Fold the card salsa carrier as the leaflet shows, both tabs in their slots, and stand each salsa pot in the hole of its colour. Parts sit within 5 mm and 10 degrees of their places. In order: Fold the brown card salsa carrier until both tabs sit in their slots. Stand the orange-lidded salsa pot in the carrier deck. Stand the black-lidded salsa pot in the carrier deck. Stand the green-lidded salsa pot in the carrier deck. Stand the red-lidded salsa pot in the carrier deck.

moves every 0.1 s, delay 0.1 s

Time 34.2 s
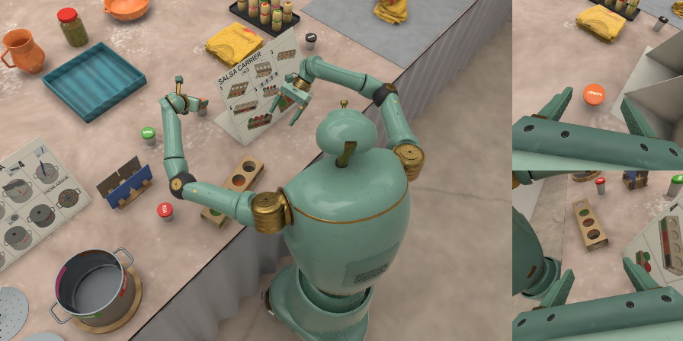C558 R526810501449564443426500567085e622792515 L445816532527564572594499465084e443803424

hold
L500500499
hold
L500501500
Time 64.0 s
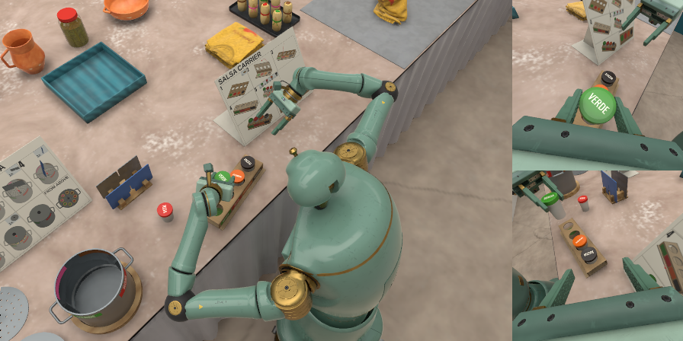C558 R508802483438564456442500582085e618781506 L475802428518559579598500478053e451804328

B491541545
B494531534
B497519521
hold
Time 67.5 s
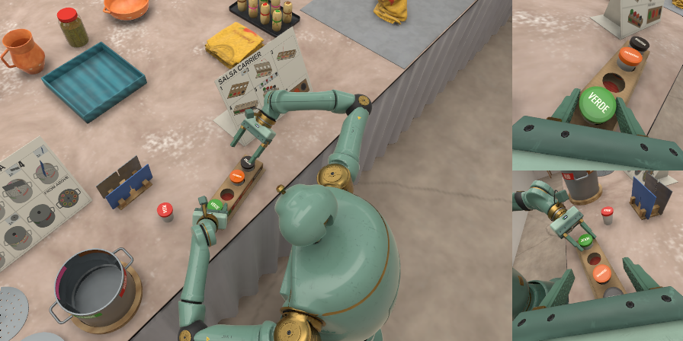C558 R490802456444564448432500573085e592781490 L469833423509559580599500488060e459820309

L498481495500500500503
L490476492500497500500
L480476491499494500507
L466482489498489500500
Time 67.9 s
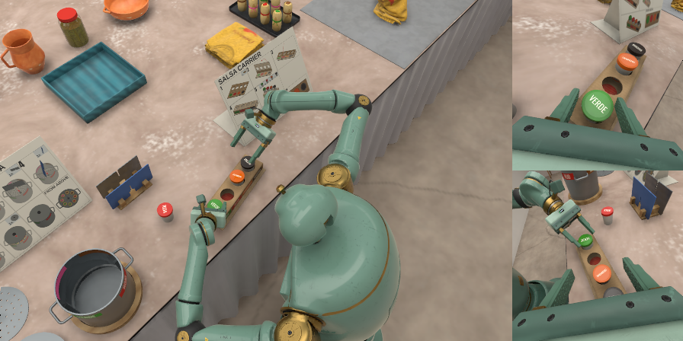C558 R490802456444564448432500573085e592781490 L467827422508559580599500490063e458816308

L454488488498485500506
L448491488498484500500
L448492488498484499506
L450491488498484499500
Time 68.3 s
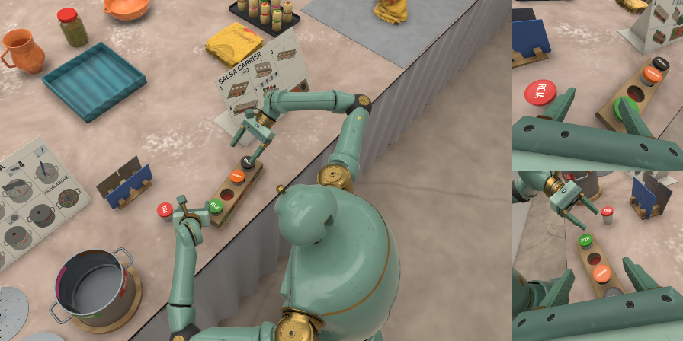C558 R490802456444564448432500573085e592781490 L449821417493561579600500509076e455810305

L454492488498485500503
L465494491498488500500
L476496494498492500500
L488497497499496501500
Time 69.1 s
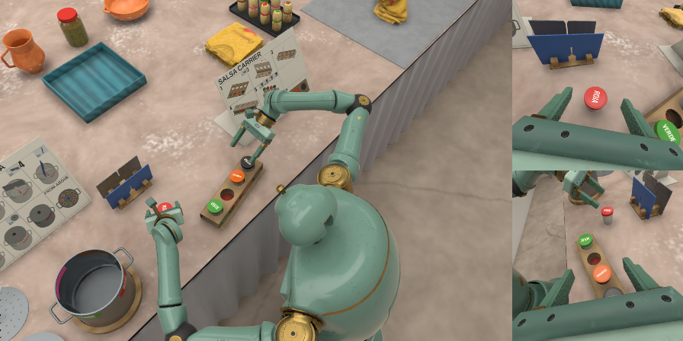C558 R490802456444564448432500573085e592781490 L426817412474564572594500533085e454804304

L499515507
L498521511
L497523512
L497522512
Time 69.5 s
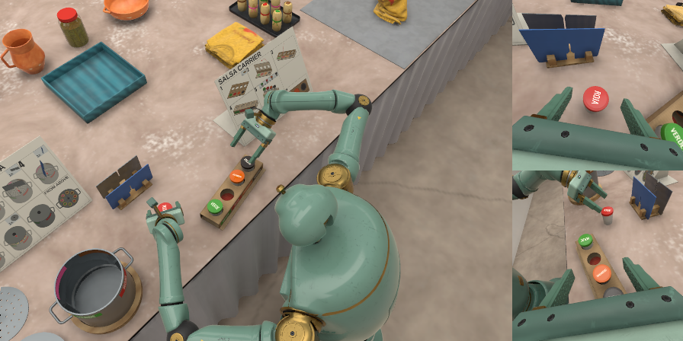C558 R490802456444564448432500573085e592781490 L425823415474564572594500533085e454807307

L497520510
L498516508
L498513507
L499507504
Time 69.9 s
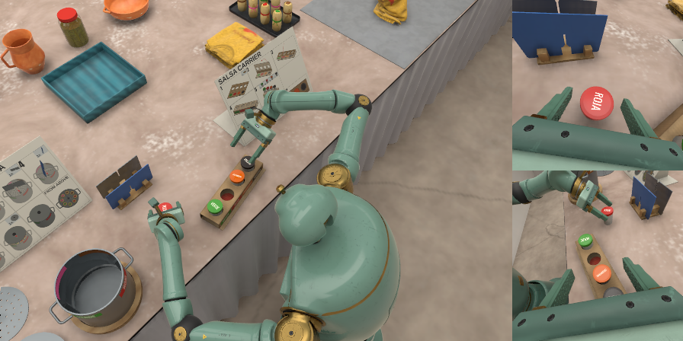C558 R490802456444564448432500573085e592781490 L424832419475564572594500533085e456812311

hold
hold
L500499499500500500462
hold
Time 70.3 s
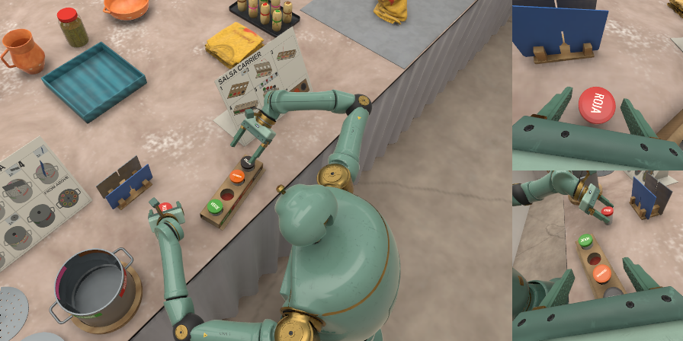C558 R490802456444564448432500573085e592781490 L423834421474564572594500533085e457813312

hold
L501499500
hold
L501499500500500500492
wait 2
L500490500
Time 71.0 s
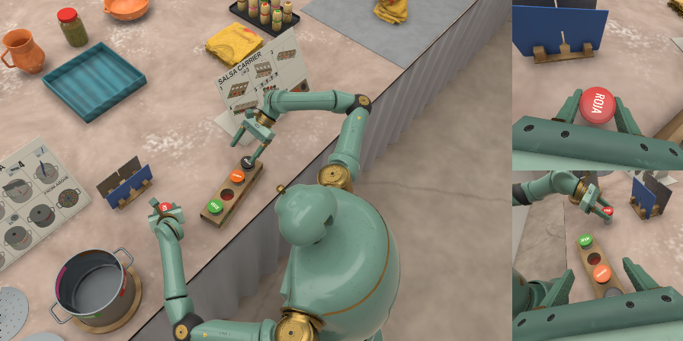C558 R490802456444564448432500573085e592781490 L423834421474564572594500533053e457812312

L502480500
L511471501500504500500
L523467501500508500500
L535468503500512500500
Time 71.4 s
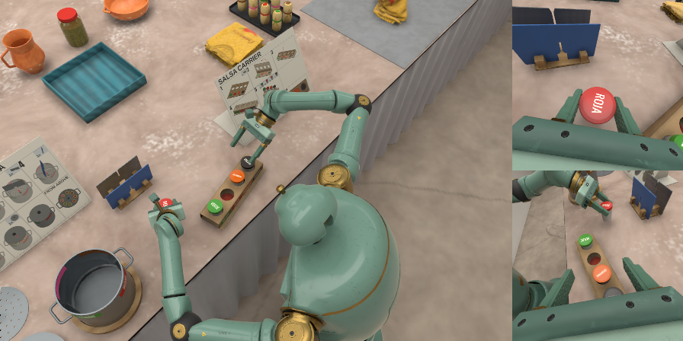C558 R490802456444564448432500573085e592781490 L427825421477564573595500530053e455809312

L544474504500515500500
L546478504500517500500
L543480503500516500500
L534484503501512499500
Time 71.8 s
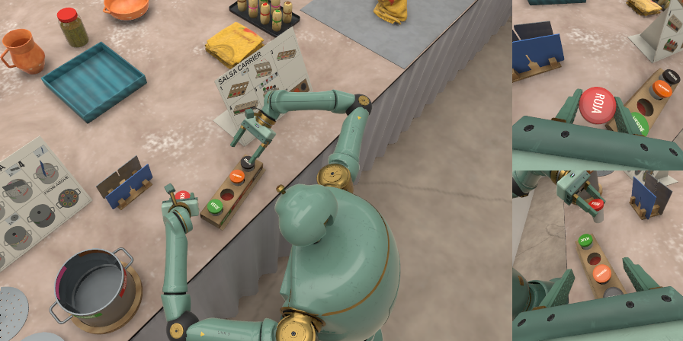C558 R490802456444564448432500573085e592781490 L444814422493564576600501509053e454803312

L523489502500508499500
L512494501500505500500
L505497500
hold
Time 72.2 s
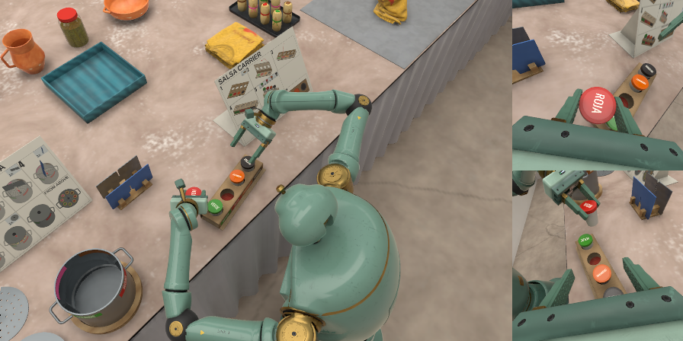C558 R490802456444564448432500573085e592781490 L453811423501564577600500498053e454801313

hold
L508500505
L518501511
L529502518e505505519
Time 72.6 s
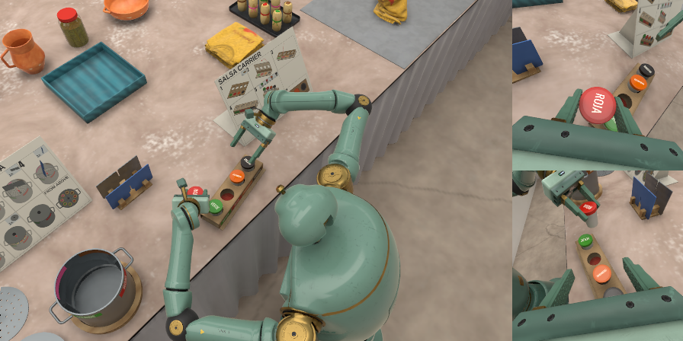C558 R490802456444564448432500573085e592781490 L455811424501564577600500498053e454801313

L537503523
L542505526
L541507525
L530515518
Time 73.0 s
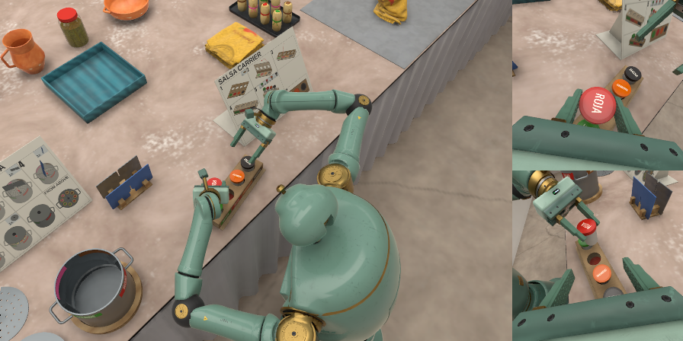C558 R490802456444564448432500573085e592781490 L471813434501564576600500498053e457802324

L518523511
L508526504
L503526500
L501525499
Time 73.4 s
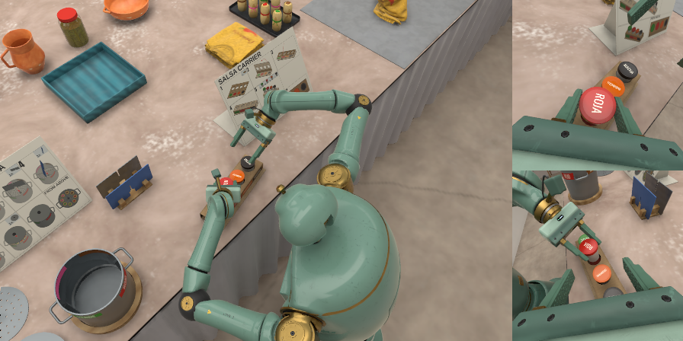C558 R490802456444564448432500573085e592781490 L478823439502564577600500498053e460808329

L500523499
L500519499
L500513500500500500510
L501507500500500500507
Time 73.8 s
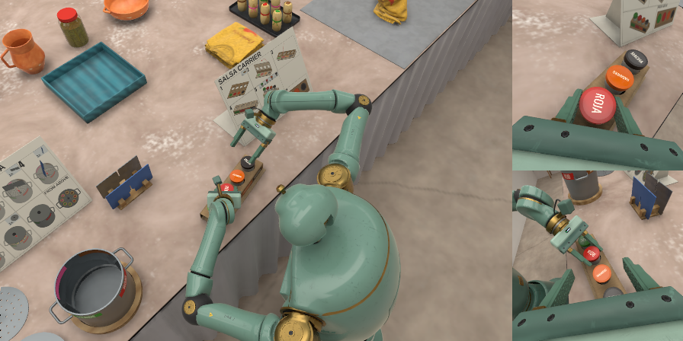C558 R490802456444564448432500573085e592781490 L478832438502564577600500498053e461814328

hold
hold
hold
hold
L500491497
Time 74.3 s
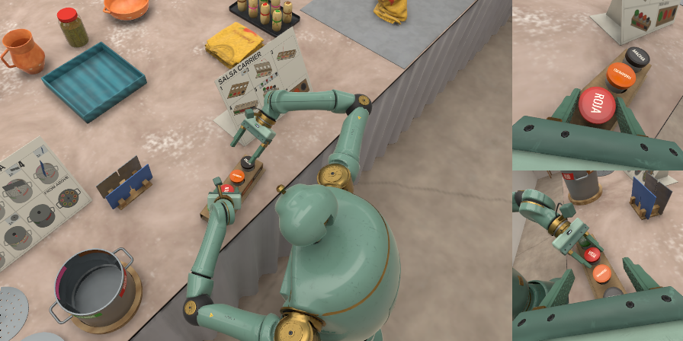C558 R490802456444564448432500573085e592781490 L478834439502564577600500498060e462815327

L500482495500500500504
L500475492
L500469490500500500521
L500464484
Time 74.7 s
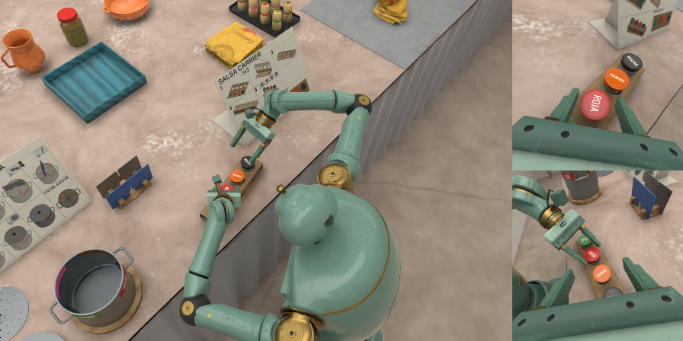C558 R490802456444564448432500573085e592781490 L478825436501564577600500498079e460811327

L500461478500500500517
L501462477
L501466479500500500508
L500474484
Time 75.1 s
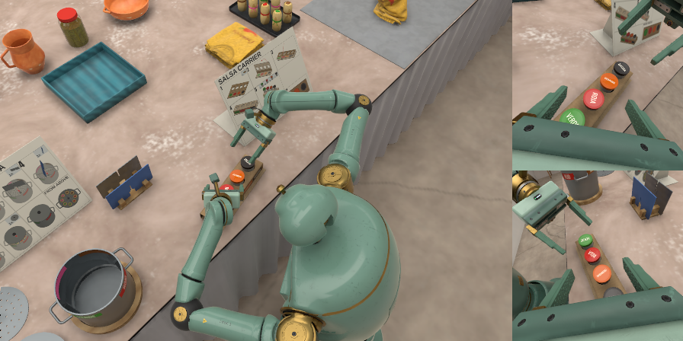C558 R490802456444564448432500573085e592781490 L478809427501564577600500498110e456802322

L500482489
L500491494
L501497498
hold
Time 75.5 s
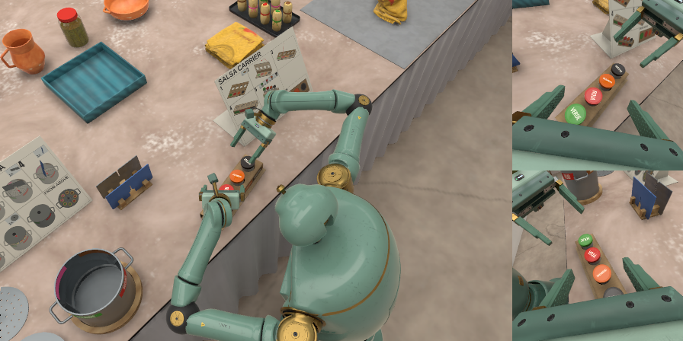C558 R490802456444564448432500573085e592781490 L478803423501564577600500498110e454797318

L500499500
hold
hold
hold
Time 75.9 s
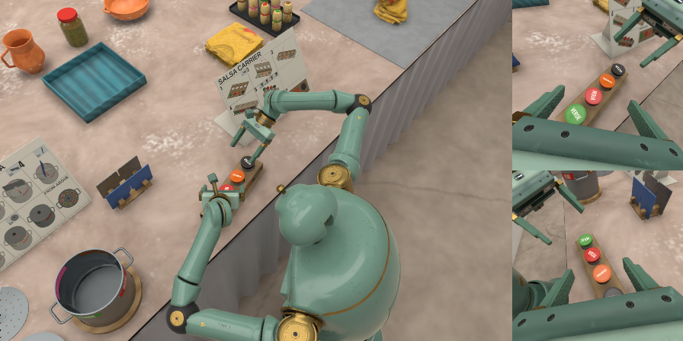C558 R490802456444564448432500573085e592781490 L478803423501564577600500498110e454797318

hold
hold
hold
hold
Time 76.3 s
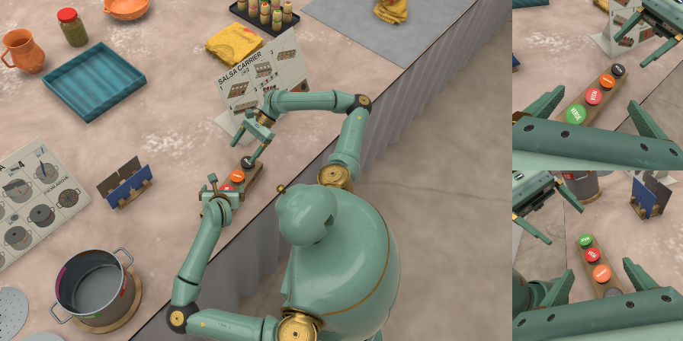C558 R490802456444564448432500573085e592781490 L478803423501564577600500498110e454797318

done
